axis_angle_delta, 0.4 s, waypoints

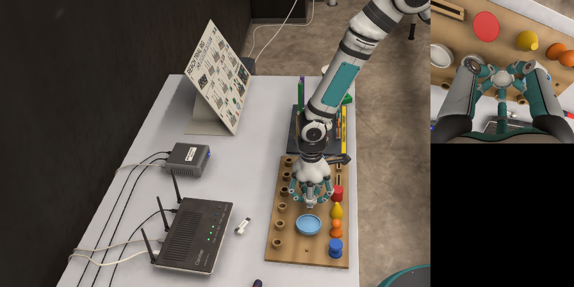R 512 100 59, 0 0 -100, 59 81 0, 39, tips 0 -26 145, 26 -8 145, 17 23 146, -17 23 146, -26 -8 145. Base. Camera 464 1168 1087, 22 -76 -61, -97 -20 -10

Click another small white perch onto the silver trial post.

position: -0.6 -6.8 4.3; rotation: 0.01 1.00 0.06 0.1; gripper: 2.5; thumb: 0.0 2.4 -1.4; index: -3.2 1.1 -2.1; middle: -2.2 -2.9 -2.3; ring: 2.2 -2.9 -2.3; little: 3.3 1.1 -2.2
base: 0.0 0.0 0.0
